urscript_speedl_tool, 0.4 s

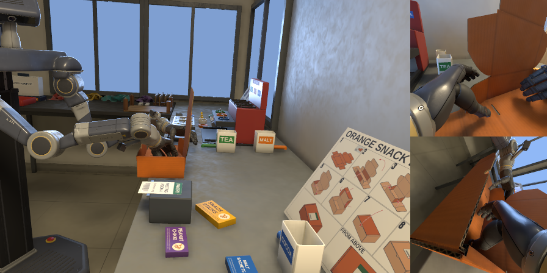R -117 406 1076, 50 86 8, -9 -5 100, 68, tips 14 5 124, 21 88 125, 4 89 125, -13 89 122, -27 91 109. L -78 375 1273, 26 59 -76, -91 41 1, 91, tips 12 8 123, 21 -98 126, 4 -98 126, -12 -99 122, -28 -99 105. Base. Camera 1204, 1 25 97, 100 -6 0

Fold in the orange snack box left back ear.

speedl(in_tool([0.000, 0.000, 0.000, 0.00, 0.00, 0.00]), a=5) # right
rq_move(70) # right
set_thumb([0.004, 0.000, 0.000]) # right
set_index([0.000, 0.000, 0.000]) # right
set_middle([0.000, 0.000, 0.000]) # right
set_ring([0.000, 0.000, 0.000]) # right
set_little([0.000, 0.000, 0.000]) # right
speedl(in_tool([-0.055, 0.044, -0.065, -0.12, -0.39, -0.16]), a=5) # left
rq_move(19) # left
set_thumb([0.002, -0.002, 0.001]) # left
set_index([0.000, 0.000, 0.000]) # left
set_middle([0.000, 0.000, 0.000]) # left
set_ring([0.000, 0.000, 0.000]) # left
set_little([0.000, 0.000, 0.000]) # left
set_base([0.000, 0.000, 0.000])
